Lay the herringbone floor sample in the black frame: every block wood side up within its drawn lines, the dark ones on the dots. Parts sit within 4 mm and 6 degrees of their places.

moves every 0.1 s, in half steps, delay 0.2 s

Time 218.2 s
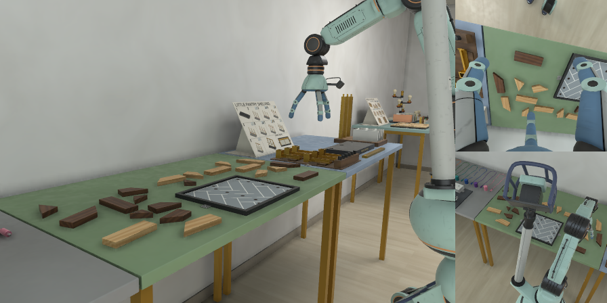C510 R578524584500600500417500444142t500418647i571541647m429541647e642429536

hold
R500506500
R500520500e500518500
R500536500e500536500
R501548497e499544503
R500548500e497540503
R499544503e499538503
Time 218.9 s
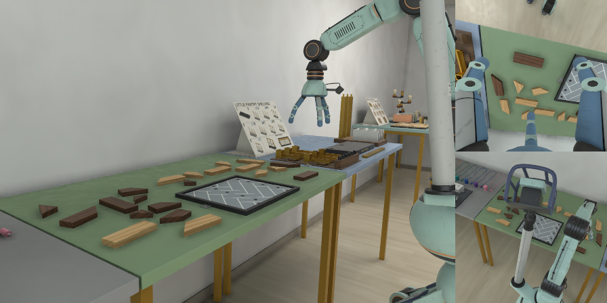C510 R578529584501600499417500444142t500418647i571541647m429541647e641433536

R500538500e501538502
R500536500e503538501
R500532500e503538501
R500518500e505530497
hold
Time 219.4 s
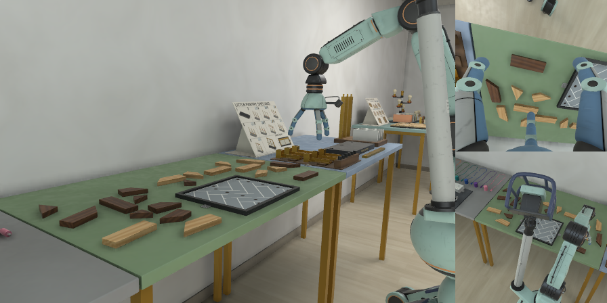C510 R578542584500600500417500444142t500418647i571541647m429541647e641444536

hold
hold
hold
Rt500501500i499500500m501500500
R495504504500506500500t500512500i490494500m510494500
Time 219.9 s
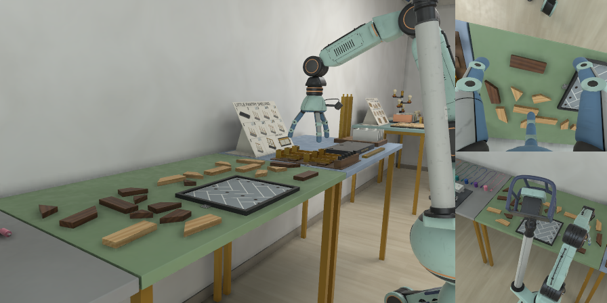C510 R578543584500600500417500444142t500418647i571541647m429541647e642448536

R490508511500516500500
R475522527500536500500t500511499i491495499m509495499
R459540545500558500500t500507499i491495499m509495499
R444558561500580500500t500506500i490495500m510495500
R435568569501594502500t500505500i490494500m510494500
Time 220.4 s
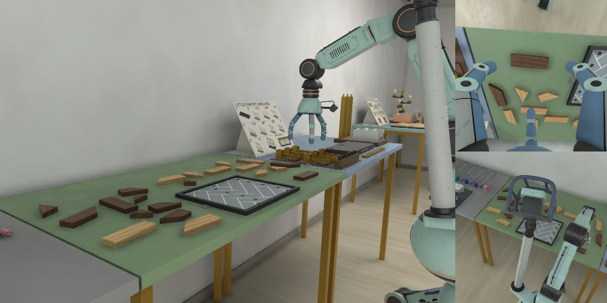C510 R574546588500600499408500462122t500431647i560534647m440534647e639449539

R432574573501598502500t500506500i489494500m511494500
R434578572503598501500t500507500i490494500m510494500
R440576565503588501500t500508500i490494500m510494500
R454564552501570502500t500508500i490494500m510494500
R471546533501546502500t500508500i490494500m510494500
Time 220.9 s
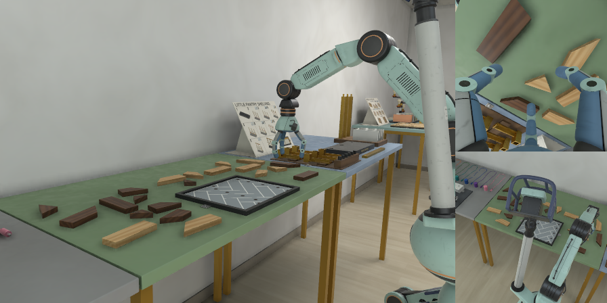C510 R557565607501600500411501546092t500441646i545526647m455526647e619466555

R484530518501524502500t500509500i490494500m510494500
R494514505503508501500t500510500i490494500m510494500
Rt500512500i496497500m504497500
R500500500501500502500t500512500i496497500m504497500
Rt500512500i497498500m503498500
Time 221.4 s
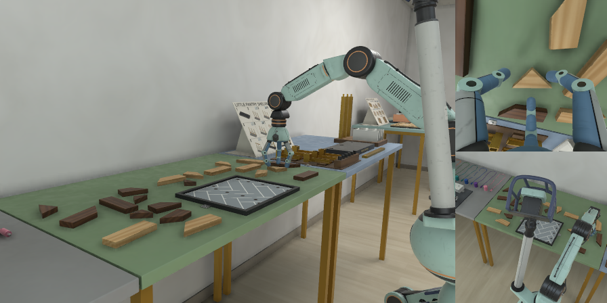C510 R551574614501600500429500571061t500455647i530518647m470518647e611478562

Rt500503499i493496498m507496498
Rt500513496i479488492m521489492
Rt500505499i495497498m505497498
Rt500514496i487493494m513493494
Rt500499502i509506504m491505504
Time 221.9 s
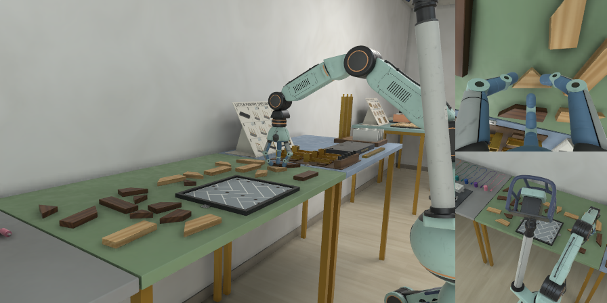C510 R551574614500600500429500571040t500467645i522512645m478513645e612477562

R498504501
R498508501
R498514501m495503502
R498516501
R498516501
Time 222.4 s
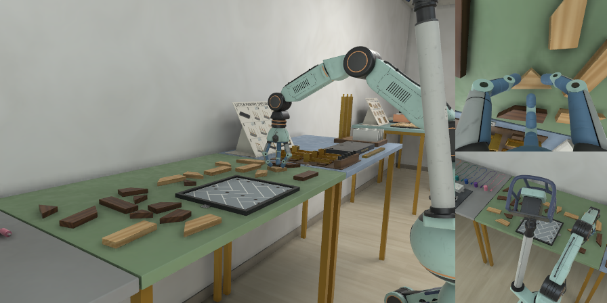C510 R551576614500600500429500571040t500472646i524514646m476514646e611478562

R498512501
R500508500t500503500i496497499m505497499
R500504500t500504500i497498500m504498500
R500502500i497498500m504498500
Rt500504501i497498501m503498501
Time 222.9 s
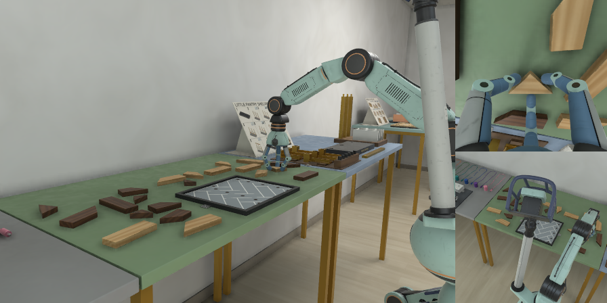C510 R551579614500600500429500571038t500473646i523514646m477513646e610479563

Rt500504500m504498500
Rt500499500i499499500m500499500
Rt500503498i496498498m505497497
Rt500506497i492496496m509495496
Rt500510496i489494495m512493494
R500498500t500509497m511494495
R500488500
R499476498
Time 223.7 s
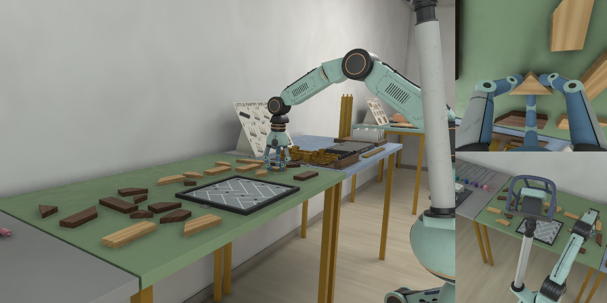C510 R551579614500600500429500571031t500476646i520511646m480512646e610480563

R498462490500506500500
R494456478500516500500m511493495
R486464451500536500500
R478478424498556501500
R474490404499570503500
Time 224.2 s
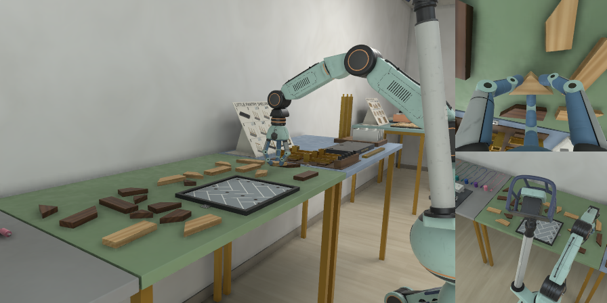C510 R550572612500600500433500574030t500477646i520511646m480512646e612476561

R471496394498578505500
R471498388497580508500
R471500388498582510500
R471500388496584511500
R470500391494582511500
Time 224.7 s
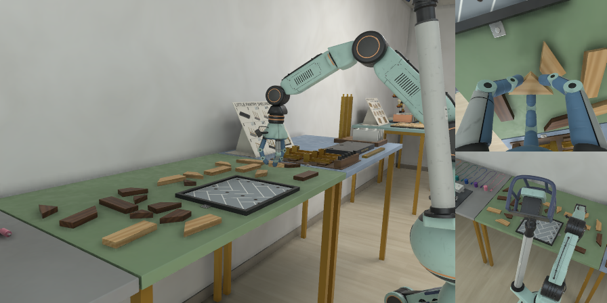C510 R543569587496600501491499600030t500477646i520511646m480512646e613467549

R474498404492572510500
R478498420493560510500
R487500449494538507500
R494500472495520504500
R498500492499508503500
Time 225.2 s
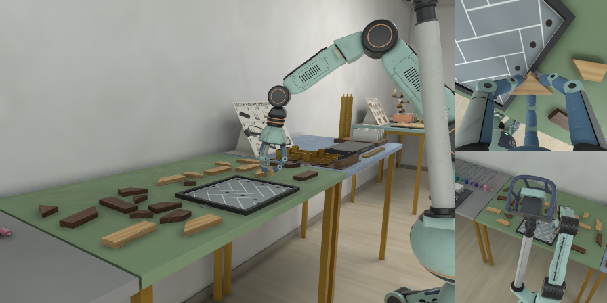C510 R535569560488599502557505582030t500477646i520511646m480512646e614461538

hold
R500500500
hold
hold
B504503504
Ri489496495m510493495 B510509511
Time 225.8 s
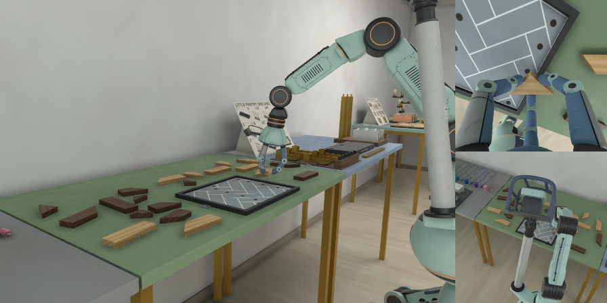C510 R534569556486599503564507576030t500477646i520511646m480512646e614461537

B518516519
B524523525
B529528531
Ri491495496m511494495 B534532536
B537534539
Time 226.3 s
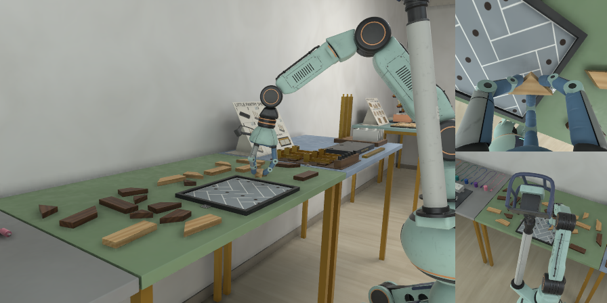C510 R524569552486599502560507580030t500477646i519512646m479511646e604461537

B538535540
B537535540
B536535540
B533532536
R500500500 B528527531
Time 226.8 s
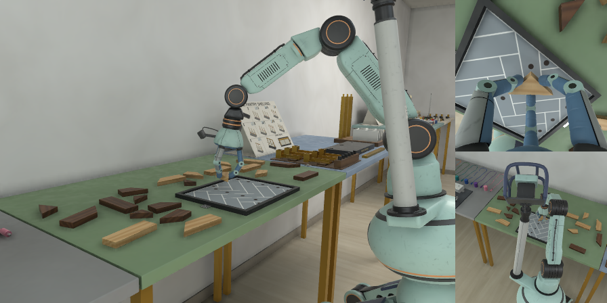C510 R494569536486599500548507588030t500477646i519512646m479511646e576461533

B524522526
B517516519
B511510512
hold
hold
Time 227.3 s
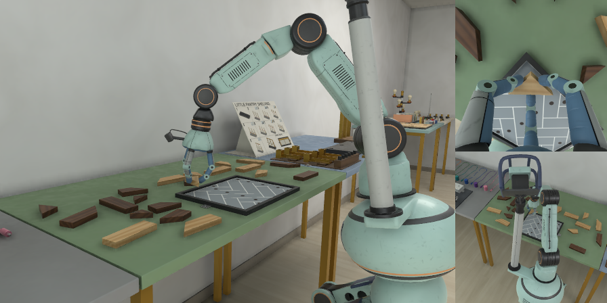C510 R473569521486599498538507592030t500477646i519512646m479511646e555461527

B500500500
R498502496500498500500
R493508493500496498500
R495510493502494498500
R495512493
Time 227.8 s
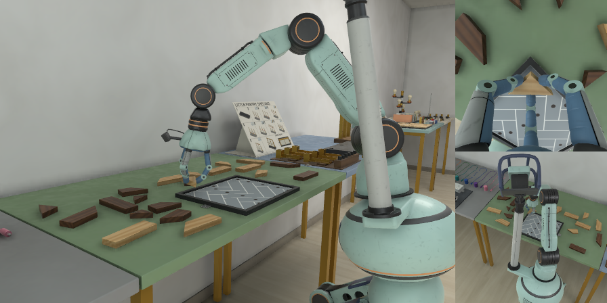C510 R471569520486599498536507593030t500477646i519512646m479511646e553461527

R495518493500496500500
R497520494
R500520498
R500516500
R500514500
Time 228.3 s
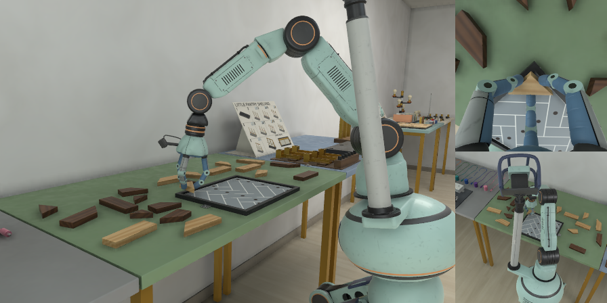C510 R470573518487599498533506594030t500477646i519512646m479511646e550463526

R500512500
R500510500
R500508500
R500506500
R498504500
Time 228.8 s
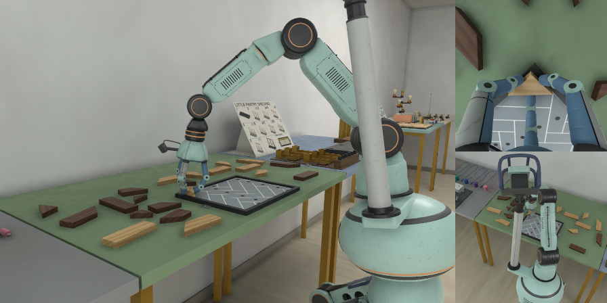C510 R470576518487599498533506594030t500477646i520512646m480511646e548464526

R496504498
R496504498t500506498i493495497m508496497
Rt500502499i498498499m503498499
Rt500498500i501500500m499500500
Rt500496500i503501500m498501500
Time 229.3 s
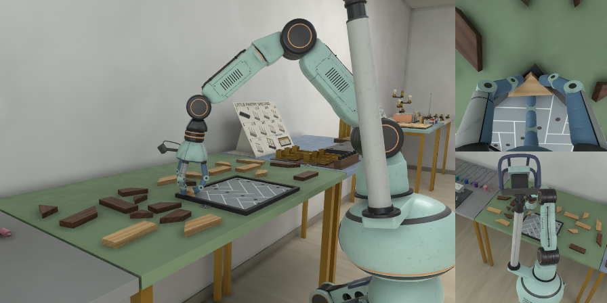C510 R469577518487599498533506594031t500477646i520512646m479512646e548465526

hold
Ri502501500
hold
R498500500
R496498500
hold
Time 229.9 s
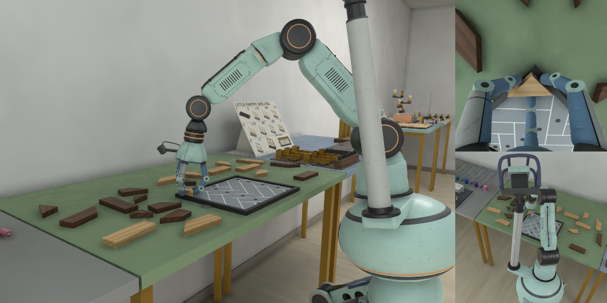C510 R469577518487599498533506594037t500473646i522513646m477513646e547465526

R498500500
hold
hold
Rm501500500
hold
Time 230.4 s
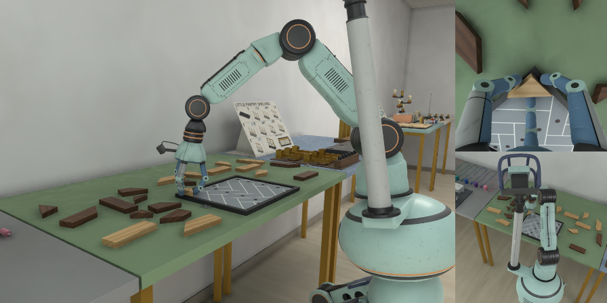C510 R468577518487599498533506594038t500473646i523513646m476513646e547465526

R500498500m502500500
R502490500
R504480500m502499499
R504474500
R502476500m499500500
R500486500t500499501i501501501
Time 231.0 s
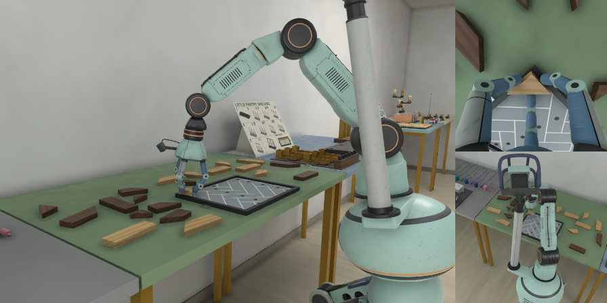C510 R469575518487599498533506594037t500473646i523513646m477513646e548464526

Rm498501501
hold
Ri501500500
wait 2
R498494500504500498500t500492500i507504500m493504500
R498488502508500497500
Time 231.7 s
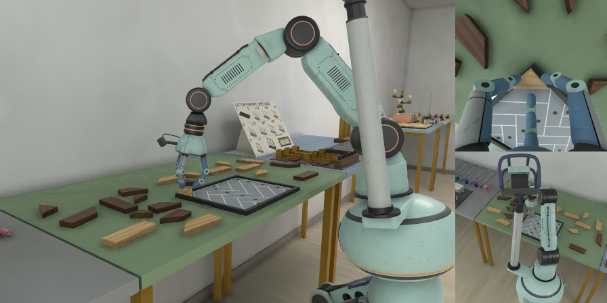C510 R469571518487599498533506594040t500472647i524514647m476514646e550463526

R494488505511500495500
R491490509515500492500
R491498509521500486500
R492502505522502483500
R494502501522502481500
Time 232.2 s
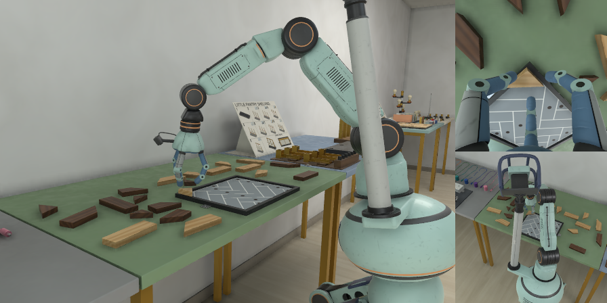C510 R468569519491599506533497594055t500465647i531518647m470517646e548464524

R498500498520502482500
R500502498515502486500
R500502500511500491500
R500506500
R500514498502500498500
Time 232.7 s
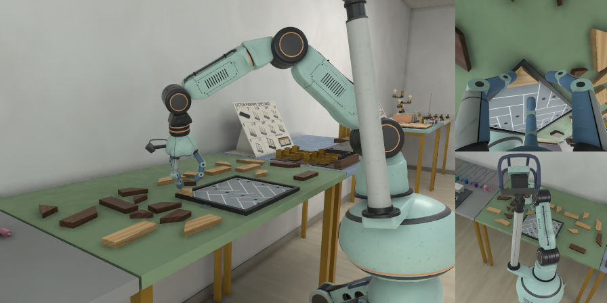C510 R467569520508597525532474591055t500464647i531518647m469518646e540472519

R500516500
R500514500
R500510500
R500506500
R502502502
